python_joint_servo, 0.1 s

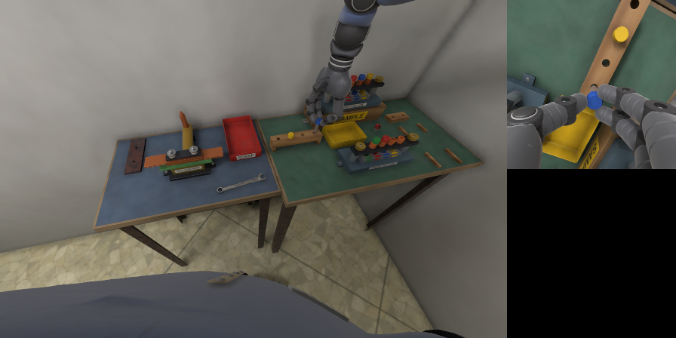R joints 124 23 -121 110 -64 23 125, 712 -66 121, 0 0 -100, 66 75 0, 10, tips 0 -17 176, 15 17 178, -15 16 178. Torso joints 548. Base. Camera 128 16 555, 57 16 -80, 27 -96 0
arm.servo_j([2.165, 0.406, -2.120, 1.925, -1.109, 0.402, 2.181])
arm.gripper.move(0.010)
arm.move_thumb(0.000, -0.017, 0.176)
arm.move_index(0.015, 0.017, 0.178)
arm.move_middle(-0.015, 0.016, 0.178)
torso.move(0.548)
base.move(0.000, 0.000, 0.000)

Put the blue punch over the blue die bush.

arm.servo_j([2.216, 0.434, -2.108, 1.924, -1.143, 0.456, 2.178])
arm.gripper.move(0.000)
arm.move_thumb(0.000, -0.011, 0.174)
arm.move_index(0.015, 0.013, 0.176)
arm.move_middle(-0.015, 0.012, 0.176)
